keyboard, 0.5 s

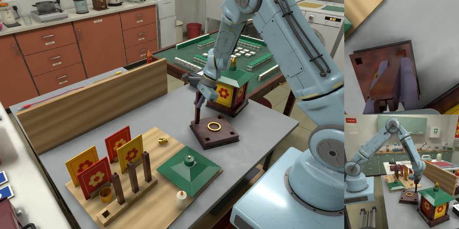R 93 531 790, -40 91 -13, -31 0 95, 15. Base. Camera 665, -1 60 80, 100 2 0

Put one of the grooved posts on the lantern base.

> a1 f17 x15
